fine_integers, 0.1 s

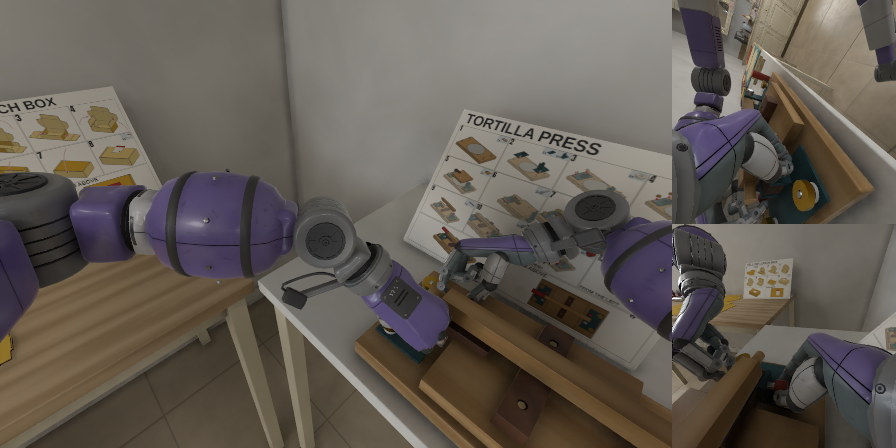R 541 -79 59, -51 34 -79, 51 86 4, 5, tips 14 33 124, 15 62 125, 6 45 63, -10 43 56. L 457 -29 58, 42 -26 -87, 53 85 0, 0, tips 15 -41 124, 18 -52 126, 6 -44 68, -10 -41 60. Base. Camera 179 22 445, 78 20 -59, 25 -97 0
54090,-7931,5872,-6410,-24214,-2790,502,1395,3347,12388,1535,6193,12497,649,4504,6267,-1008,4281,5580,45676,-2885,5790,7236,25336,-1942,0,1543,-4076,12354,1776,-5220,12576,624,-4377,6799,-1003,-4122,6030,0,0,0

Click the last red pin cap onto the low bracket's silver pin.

53844,-7788,5774,-6387,-24201,-2787,0,1622,4521,12034,1682,4975,12116,645,4506,6259,-1006,4285,5572,45696,-2918,5796,7226,25313,-1945,22,1542,-4576,12154,1876,-4720,12376,633,-4405,6833,-1003,-4074,6102,-9,-13,-1
